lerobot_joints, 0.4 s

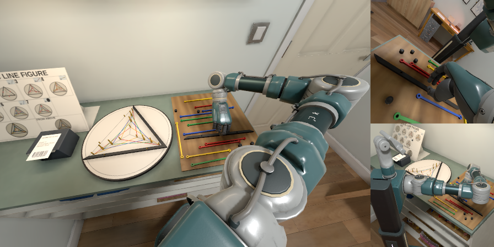R joints 81 100 -94 109 116 -105 -133, 229 -420 52, -5 4 -100, -79 60 7, 8, tips 15 36 122, 23 60 124, 6 60 124, -10 40 65, -22 39 58. Torso joints 632. Base. Head -45 51. Camera 105 -59 527, 44 -44 -78, -71 -71 0
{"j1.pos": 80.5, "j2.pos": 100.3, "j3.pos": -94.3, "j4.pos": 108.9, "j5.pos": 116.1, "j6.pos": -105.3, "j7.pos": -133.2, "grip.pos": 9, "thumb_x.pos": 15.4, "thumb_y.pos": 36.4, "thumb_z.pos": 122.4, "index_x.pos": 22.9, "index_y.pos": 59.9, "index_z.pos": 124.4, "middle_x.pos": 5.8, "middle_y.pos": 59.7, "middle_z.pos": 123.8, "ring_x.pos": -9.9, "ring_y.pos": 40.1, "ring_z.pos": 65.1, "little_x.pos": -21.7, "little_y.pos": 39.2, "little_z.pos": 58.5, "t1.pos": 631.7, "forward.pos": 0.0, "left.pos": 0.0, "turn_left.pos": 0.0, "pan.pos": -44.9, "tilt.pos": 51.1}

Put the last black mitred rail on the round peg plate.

{"j1.pos": 80.2, "j2.pos": 100.1, "j3.pos": -94.7, "j4.pos": 108.6, "j5.pos": 115.8, "j6.pos": -104.5, "j7.pos": -133.8, "grip.pos": 18, "thumb_x.pos": 15.5, "thumb_y.pos": 30.3, "thumb_z.pos": 124.2, "index_x.pos": 23.8, "index_y.pos": 62.4, "index_z.pos": 125.3, "middle_x.pos": 6.0, "middle_y.pos": 62.9, "middle_z.pos": 125.2, "ring_x.pos": -9.9, "ring_y.pos": 40.1, "ring_z.pos": 65.2, "little_x.pos": -20.7, "little_y.pos": 39.4, "little_z.pos": 59.4, "t1.pos": 631.6, "forward.pos": -0.1, "left.pos": 0.1, "turn_left.pos": 0.0, "pan.pos": -44.8, "tilt.pos": 51.1}
